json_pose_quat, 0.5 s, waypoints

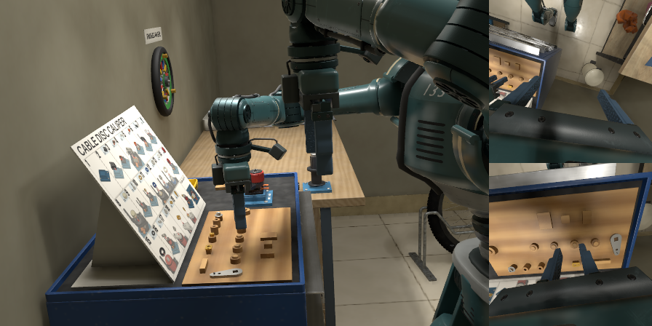R 451 -92 73, 0 0 -100, -6 100 0, 33. L 326 183 263, 0 0 -100, 0 100 0, 110. Base. Camera 419 953 466, 1 -97 -26, -100 1 -8
{"right": {"position": [0.451, -0.092, 0.073], "rotation": [0.002, 0.032, -0.999, 0.000], "gripper": 0.033}, "left": {"position": [0.326, 0.183, 0.263], "rotation": [0.001, 0.000, 1.000, 0.001], "gripper": 0.110}, "base": [0.000, 0.000, 0.000]}

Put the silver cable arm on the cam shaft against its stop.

{"right": {"position": [0.464, 0.011, 0.056], "rotation": [0.002, 0.056, -0.998, 0.000]}, "left": {"position": [0.326, 0.184, 0.263]}}
